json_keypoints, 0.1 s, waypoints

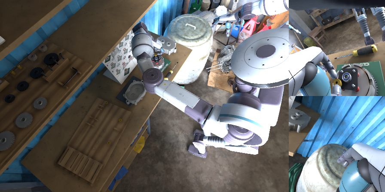R 300 -654 151, 0 0 -100, 94 -35 0, 119, tips 21 -14 152, 30 130 154, 6 130 155. L 691 -259 101, 1 2 -100, 94 35 2, 8, tips 24 -38 133, 26 -78 135, 9 -54 92. Base. Camera 324 556 1185, 23 -37 -90, -89 -44 -5
{"right": {"points": [300.1, -653.3, 271.1, 234.5, -629.3, 151.3, 364.8, -677.8, 151.0], "thumb": [21.3, -13.6, 151.9], "index": [29.9, 129.6, 153.6], "middle": [5.8, 130.3, 154.5]}, "left": {"points": [689.6, -261.1, 221.2, 704.1, -254.1, 101.4, 677.9, -263.9, 101.0], "thumb": [24.2, -37.8, 133.2], "index": [26.5, -78.3, 135.5], "middle": [8.6, -54.2, 92.3]}, "base": [0.0, 0.0, 0.000]}

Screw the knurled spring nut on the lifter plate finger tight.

{"right": {"points": [299.7, -652.6, 271.3, 234.0, -628.7, 151.6, 364.2, -677.3, 151.1], "thumb": [21.2, -13.5, 151.9]}, "left": {"points": [690.9, -256.3, 223.2, 697.1, -243.1, 103.2, 686.7, -269.6, 103.2], "thumb": [23.2, -38.6, 133.3], "index": [26.2, -77.2, 135.4], "middle": [8.6, -54.2, 93.2]}, "base": [-0.1, -0.7, 0.001]}
